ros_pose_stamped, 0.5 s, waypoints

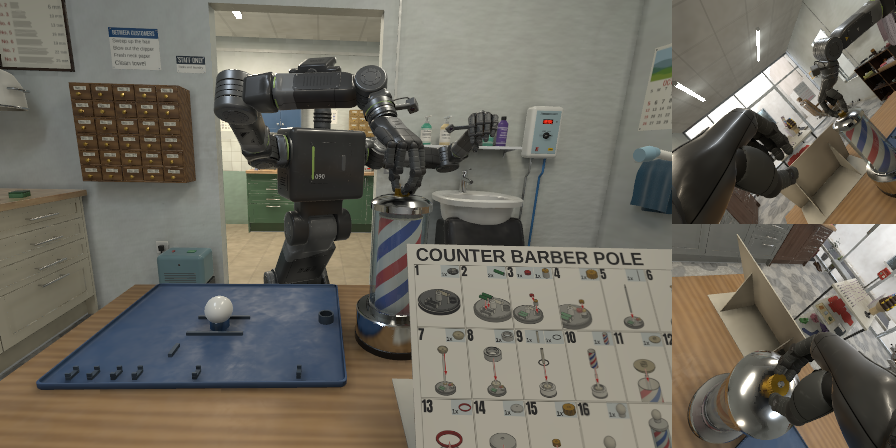R 583 -88 332, 0 0 -100, 100 3 0, 21, tips 15 28 124, 24 65 125, 6 65 125, -10 40 59, -21 40 53. L 443 269 426, 48 -51 -71, -39 60 -69, 16, tips 15 -31 124, 21 -62 125, 4 -62 126, -12 -62 122, -28 -65 109. Base. Camera 1103 -502 397, -87 45 -22, 45 89 2
right_pose: {position: {x: 0.5833, y: -0.0876, z: 0.3318}, orientation: {x: -0.696, y: -0.718, z: 0.001, w: 0.001}}
right_gripper: {position: 0.0215}
right_thumb: {thumb_x: 0.0152, thumb_y: 0.0284, thumb_z: 0.1239}
right_index: {index_x: 0.0240, index_y: 0.0650, index_z: 0.1251}
right_middle: {middle_x: 0.0057, middle_y: 0.0648, middle_z: 0.1252}
right_ring: {ring_x: -0.0097, ring_y: 0.0399, ring_z: 0.0585}
right_little: {little_x: -0.0213, little_y: 0.0404, little_z: 0.0529}
left_pose: {position: {x: 0.4427, y: 0.2687, z: 0.4261}, orientation: {x: -0.287, y: 0.880, z: -0.342, w: 0.161}}
left_gripper: {position: 0.0158}
left_thumb: {thumb_x: 0.0152, thumb_y: -0.0314, thumb_z: 0.1244}
left_index: {index_x: 0.0209, index_y: -0.0620, index_z: 0.1254}
left_middle: {middle_x: 0.0041, middle_y: -0.0623, middle_z: 0.1257}
left_ring: {ring_x: -0.0124, ring_y: -0.0623, ring_z: 0.1217}
left_little: {little_x: -0.0277, little_y: -0.0651, little_z: 0.1094}
base: {forward: 0.0000, left: 0.0000, turn_left: 0.000}

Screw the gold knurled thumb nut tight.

right_pose: {position: {x: 0.5838, y: -0.0865, z: 0.3318}, orientation: {x: -0.815, y: -0.579, z: 0.002, w: 0.001}}
right_gripper: {position: 0.0067}
right_thumb: {thumb_x: 0.0172, thumb_y: 0.0487, thumb_z: 0.1170}
right_index: {index_x: 0.0223, index_y: 0.0553, index_z: 0.1221}
right_middle: {middle_x: 0.0058, middle_y: 0.0539, middle_z: 0.1208}
right_ring: {ring_x: -0.0098, ring_y: 0.0417, ring_z: 0.0562}
right_little: {little_x: -0.0214, little_y: 0.0416, little_z: 0.0506}
left_pose: {position: {x: 0.4429, y: 0.2686, z: 0.4260}, orientation: {x: -0.287, y: 0.880, z: -0.342, w: 0.161}}
left_index: {index_x: 0.0209, index_y: -0.0625, index_z: 0.1256}
left_middle: {middle_x: 0.0041, middle_y: -0.0625, middle_z: 0.1258}
left_ring: {ring_x: -0.0124, ring_y: -0.0622, ring_z: 0.1218}
left_little: {little_x: -0.0277, little_y: -0.0654, little_z: 0.1095}
